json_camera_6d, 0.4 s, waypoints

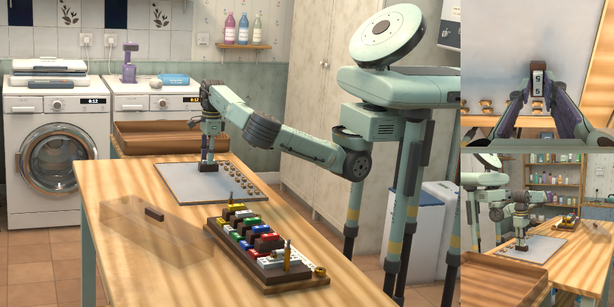R -75 16 2219, -6 96 28, -32 -28 90, 23. Base. Camera 708, 6 -96 -28
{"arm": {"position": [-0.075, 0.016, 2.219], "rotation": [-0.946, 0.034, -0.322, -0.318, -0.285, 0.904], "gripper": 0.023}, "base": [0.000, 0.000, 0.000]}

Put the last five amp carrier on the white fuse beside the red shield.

{"arm": {"position": [-0.075, 0.016, 2.219], "rotation": [-0.946, 0.034, -0.322, -0.318, -0.285, 0.904], "gripper": 0.008}, "base": [0.000, 0.000, 0.000]}
